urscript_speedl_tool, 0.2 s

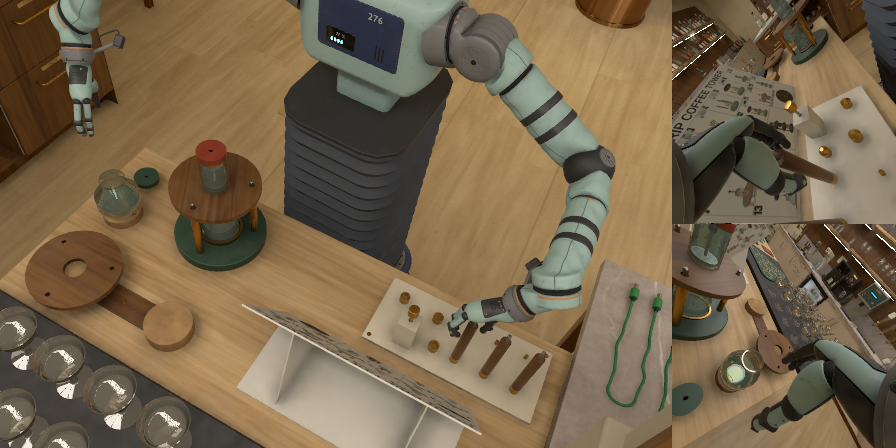R -447 883 937, 0 100 0, 3 0 -100, 75, tips 13 -4 104, 18 83 106, 3 83 105. L 332 972 518, 0 100 0, 100 0 3, 38, tips 13 -14 104, 18 -64 105, 3 -65 105. Base. Camera 1115, 6 79 61, 100 -8 0

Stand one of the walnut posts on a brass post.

speedl(in_tool([0.000, 0.000, 0.000, 0.00, 0.00, 0.00]), a=5) # right
rq_move(18) # right
set_thumb([0.000, 0.000, 0.000]) # right
set_index([0.000, 0.000, 0.000]) # right
set_middle([0.000, 0.000, 0.000]) # right
speedl(in_tool([0.000, 0.000, 0.000, 0.00, 0.00, 0.00]), a=5) # left
rq_move(171) # left
set_thumb([0.004, -0.044, 0.003]) # left
set_index([0.000, 0.028, 0.003]) # left
set_middle([0.000, 0.028, 0.005]) # left
set_base([0.000, 0.000, 0.00])
